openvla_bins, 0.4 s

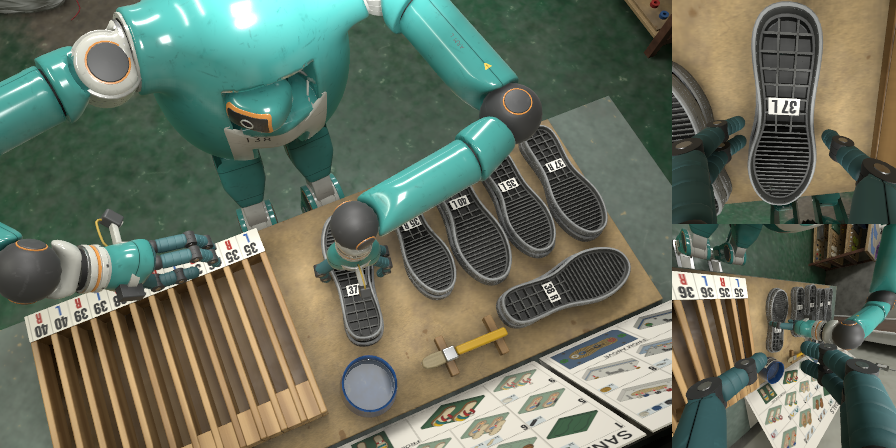R -197 57 856, 67 1 74, 63 -53 -57, 36, tips 0 -27 146, 12 26 147, -12 26 147. L 31 88 1097, 2 37 93, -98 19 -6, 84, tips 0 51 146, 12 -50 147, -12 -50 147. Base. Camera 1118, -2 -38 -93

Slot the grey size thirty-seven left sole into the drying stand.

128 128 128 128 128 128 72 128 128 128 128 128 128 128 128 128 128 132 138 128 128 128 170 128 128 128 128 128 128 128 128 128 128 128 128
